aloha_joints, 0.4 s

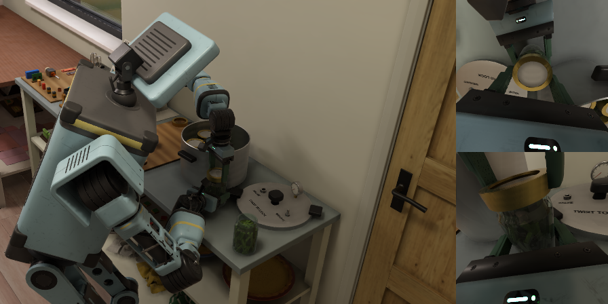R joints 59 7 -87 97 -33 -39 -107, 406 203 42, 62 76 -20, 78 -63 -1, 75. L joints 121 48 -106 124 89 -78 -80, 403 197 126, 0 0 -100, -42 91 0, 73. Torso joints 436. Base. Camera 171 -1315 1082, 15 86 -49, 99 -13 7
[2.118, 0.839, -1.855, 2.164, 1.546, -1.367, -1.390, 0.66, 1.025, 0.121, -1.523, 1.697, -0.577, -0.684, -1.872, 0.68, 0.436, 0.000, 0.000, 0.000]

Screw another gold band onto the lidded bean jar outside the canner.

[2.103, 0.826, -1.863, 2.159, 1.525, -1.354, -2.268, 0.58, 1.018, 0.121, -1.522, 1.689, -0.583, -0.674, -1.864, 0.63, 0.438, 0.000, 0.000, 0.000]
